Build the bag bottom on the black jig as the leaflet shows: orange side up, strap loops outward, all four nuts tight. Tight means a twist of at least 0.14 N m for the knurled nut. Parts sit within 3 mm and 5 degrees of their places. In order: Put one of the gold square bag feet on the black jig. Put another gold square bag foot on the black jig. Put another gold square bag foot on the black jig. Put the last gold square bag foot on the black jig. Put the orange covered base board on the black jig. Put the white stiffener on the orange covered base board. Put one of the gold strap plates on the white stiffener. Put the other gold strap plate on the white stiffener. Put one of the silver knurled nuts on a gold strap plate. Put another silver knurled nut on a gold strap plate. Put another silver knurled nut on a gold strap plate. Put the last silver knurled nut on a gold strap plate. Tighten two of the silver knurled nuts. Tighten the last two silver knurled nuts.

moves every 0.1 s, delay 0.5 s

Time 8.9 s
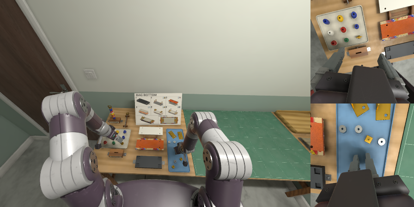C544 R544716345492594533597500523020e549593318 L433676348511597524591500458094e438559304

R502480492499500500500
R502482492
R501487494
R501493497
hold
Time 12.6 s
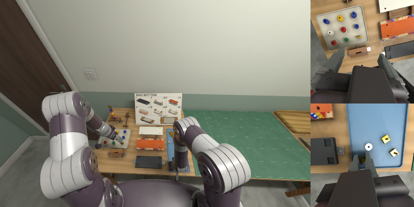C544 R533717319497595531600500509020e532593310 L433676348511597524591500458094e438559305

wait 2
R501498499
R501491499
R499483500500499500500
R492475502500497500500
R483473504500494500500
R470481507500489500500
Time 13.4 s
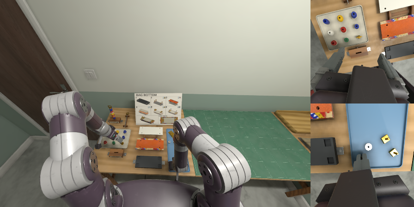C544 R533716319497595531600500509003e532592310 L433676348511597523591500458094e438559305

R458491509500484500500
R451498511500481500500
R450500512500480501500
R450500512500480501500
R450499511500481501500
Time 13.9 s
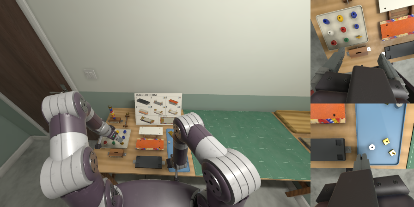C544 R526706321495595530598500518003e528581305 L433676348511597524591500458094e438559305

R450499511500481501500
R450499511500481501500
R450499512500481501500
R451500511500481501500
R458505509500483500500
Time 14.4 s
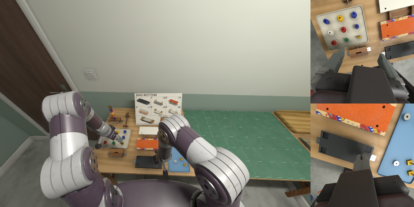C544 R500705327485595527587499550003e515582302 L433676348511597524591500458094e438559305

R468509507500486500500
R481513504500491501500
R491515501
R497510500
hold
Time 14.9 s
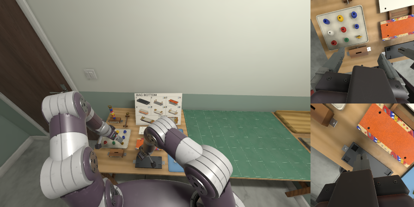C544 R475706333478595520566500575003e505586303 L433676348511597524591500458094e438559305

hold
hold
R500500499
R500501498500502500500
R499502497500503500500
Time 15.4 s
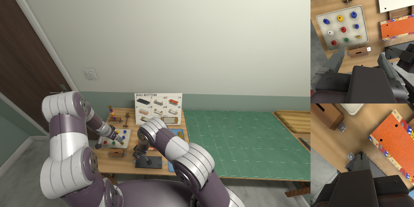C544 R469712334475595518560500580003e501591306 L433676348511597524591500458094e438559304

R499503496500503500500
R499503497
R500504499
R501505499
R501505499
R501504499
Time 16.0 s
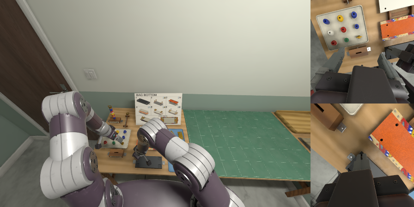C544 R469712334476595519562500578003e500592305 L433676348511597523591500458094e438559305

hold
hold
hold
R501500499500500500517
hold
